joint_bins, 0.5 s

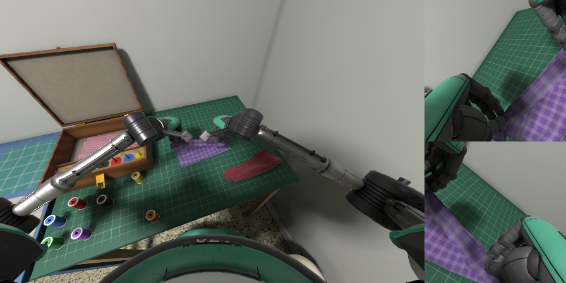R joints 42 35 -57 119 23 -74 46, 458 -24 122, 9 6 -99, 93 35 11, 0, tips 15 39 125, 21 52 126, 4 50 125, -12 47 122, -28 49 109. L joints 28 47 -42 128 21 -78 45, 452 137 123, 10 3 -99, -98 18 -9, 0, tips 16 -42 123, 21 -57 125, 5 -55 125, -13 -52 122, -28 -54 109. Torso joints 301. Base. Head 0 48. Camera 108 0 549, 61 0 -79, 0 -100 0

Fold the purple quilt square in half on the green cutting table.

131 126 129 133 124 121 130 0 128 128 128 128 128 128 128 128 128 128 128 128 128 128 128 130 130 132 133 130 127 127 0 128 128 128 128 128 128 128 128 128 128 128 128 128 128 128 128 128 128 128 128 128
